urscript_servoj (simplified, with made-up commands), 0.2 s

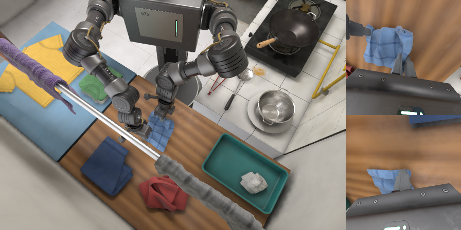R joints 109 -5 -128 75 -44 22 10, 605 23 796, 12 18 -98, -21 -96 -20, 0. L joints 119 10 -126 118 -49 -3 -93, 496 90 812, 25 -7 -97, -93 27 -26, 8. Torso joints 577. Base. Camera 841 224 1751, -37 -9 -93, -22 98 -1
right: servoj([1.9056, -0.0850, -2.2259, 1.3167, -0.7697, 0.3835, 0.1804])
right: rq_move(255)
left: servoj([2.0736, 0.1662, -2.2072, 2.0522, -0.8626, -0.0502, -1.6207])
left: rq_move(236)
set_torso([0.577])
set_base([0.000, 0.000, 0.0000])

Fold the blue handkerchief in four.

right: servoj([1.9015, -0.0867, -2.2303, 1.3039, -0.7679, 0.3885, 0.1734])
left: servoj([2.0733, 0.1664, -2.2074, 2.0511, -0.8624, -0.0494, -1.6218])
left: rq_move(244)
set_base([0.000, 0.000, -0.0001])
